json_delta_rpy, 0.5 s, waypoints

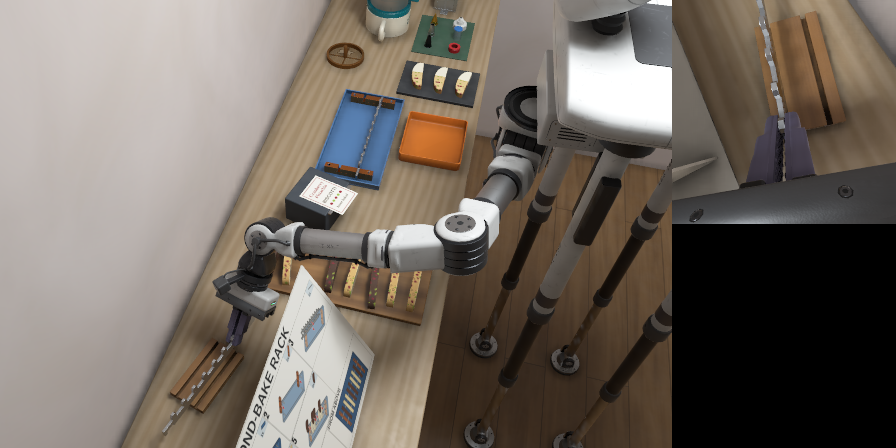R 762 456 927, 20 55 -81, 94 -34 0, 5. Base. Camera 465 1083 2107, 10 -62 -77, -98 -18 2

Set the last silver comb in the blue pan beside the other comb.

{"arm": {"position": {"x": -60.4, "y": -165.4, "z": 70.4}, "rotation": {"roll": -0.1, "pitch": 0.0, "yaw": -27.8}, "grip": 0.00}, "base": {"forward": -0.2, "left": 0.1, "turn_left": 0.0}}
